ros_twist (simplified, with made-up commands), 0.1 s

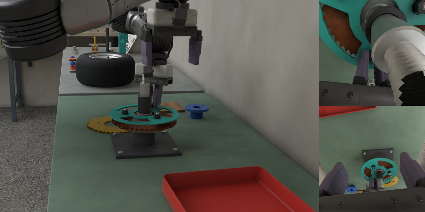R 505 -335 272, 0 0 -100, -97 -23 0, 94. L 482 -81 112, -3 -6 -100, -92 39 0, 14. Base. Camera 419 -1238 418, 7 96 -27, 100 -6 3

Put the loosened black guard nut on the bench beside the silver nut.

right_twist: {linear: {x: 0.000, y: 0.000, z: 0.000}, angular: {x: 0.00, y: 0.00, z: 0.00}}
right_gripper: {position: 0.094}
left_twist: {linear: {x: -0.021, y: 0.004, z: 0.000}, angular: {x: 0.00, y: 0.00, z: 1.39}}
left_gripper: {position: 0.007}
cmd_vel: {linear: {x: 0.000, y: 0.000}, angular: {z: 0.00}}
